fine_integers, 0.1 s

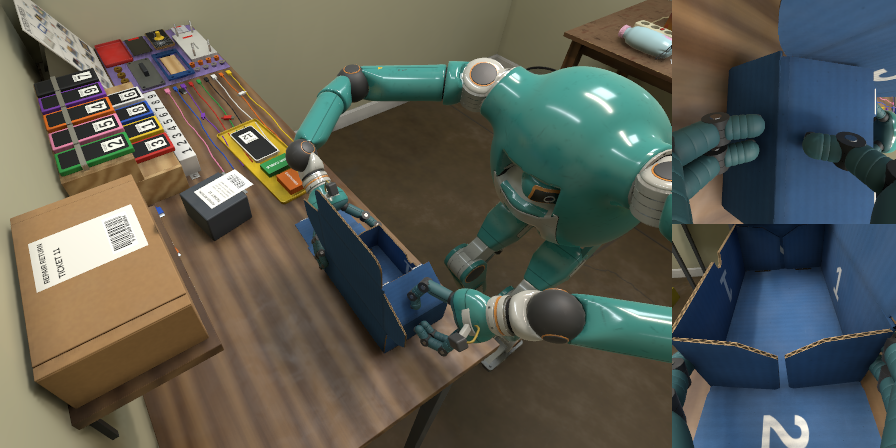R 589 -80 43, 1 89 -46, 100 -1 0, 126, tips 0 -77 143, 12 74 146, -12 74 145. L 600 133 77, 42 -67 -61, -3 -68 74, 28, tips 0 22 127, 12 -21 130, -12 -26 134. Base. Camera 905 374 739, -35 -57 -75, -84 54 -2
58884,-7981,4272,-15578,-15408,-9518,12610,0,-7721,14349,1152,7401,14574,-1151,7389,14505,59955,13256,7718,22650,1902,5135,2788,0,2153,12727,1152,-2116,13027,-1152,-2572,13372,0,0,0

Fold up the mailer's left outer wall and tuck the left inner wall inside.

58874,-7891,3768,-15573,-15416,-9508,11924,0,-5448,14993,1151,5375,15148,-1151,5975,14906,60419,12929,6801,24211,1694,5900,2740,0,2225,12962,1152,-2141,13039,-1151,-2201,13111,-10,3,2
